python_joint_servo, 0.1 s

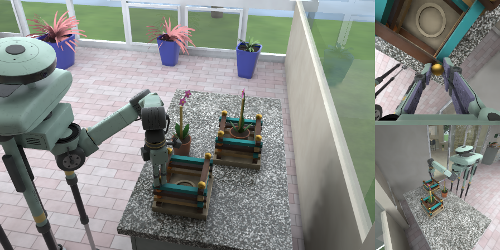R joints -37 113 61 99 61 112 -105, 628 -132 158, 0 0 -100, 53 -85 0, 24. Torso joints 611. Base. Camera 854 -908 967, -13 80 -59, 99 16 0
arm.servo_j([-0.649, 1.972, 1.068, 1.722, 1.065, 1.960, -1.838])
arm.gripper.move(0.024)
torso.move(0.611)
base.move(0.000, 0.000, 0.000)

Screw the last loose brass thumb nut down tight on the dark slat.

arm.servo_j([-0.648, 1.963, 1.065, 1.726, 1.070, 1.961, -1.365])
arm.gripper.move(0.018)
